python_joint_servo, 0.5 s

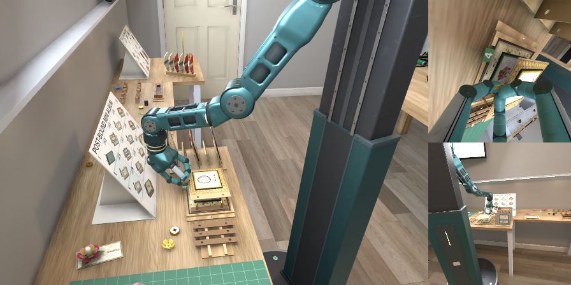R joints 36 24 52 1 -75 167, 335 -212 55, -57 25 -78, -72 31 62, 0, tips 0 -5 150, 6 4 134, -6 3 134. Torso joints 806. Base. Camera 607 582 709, -36 -78 -52, -91 42 1
arm.servo_j([0.636, 0.420, 0.912, 0.010, -1.308, 2.914])
arm.gripper.move(0.000)
arm.move_thumb(0.000, -0.005, 0.150)
arm.move_index(0.006, 0.004, 0.134)
arm.move_middle(-0.006, 0.003, 0.134)
torso.move(0.806)
base.move(0.000, 0.000, 0.000)

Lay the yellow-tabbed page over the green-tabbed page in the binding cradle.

arm.servo_j([0.640, 0.434, 0.821, -0.001, -1.197, 2.935])
arm.gripper.move(0.002)
arm.move_thumb(0.000, 0.015, 0.135)
arm.move_index(-0.006, -0.003, 0.124)
arm.move_middle(0.006, -0.004, 0.124)
